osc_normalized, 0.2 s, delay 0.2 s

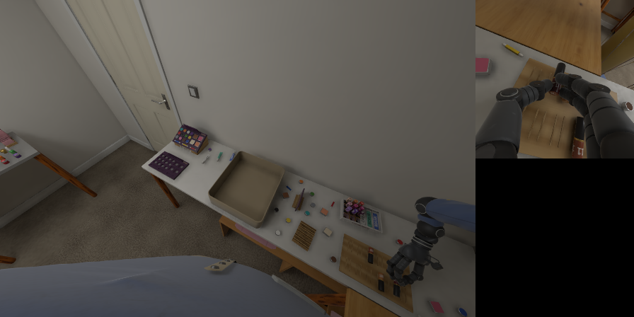R 412 -655 69, -71 14 -69, -3 97 23, 7, tips 0 -16 176, 15 10 176, -15 19 178. Base. Camera 130 15 968, 61 22 -76, 33 -95 -1

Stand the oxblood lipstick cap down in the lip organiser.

[0.164, 0.099, 0.067, -0.122, -0.249, -0.034, 1.00, 0.000, 0.007, 0.001, 0.000, 0.000, 0.000, 0.000, 0.000, 0.000, 0.000, 0.000, 0.000]
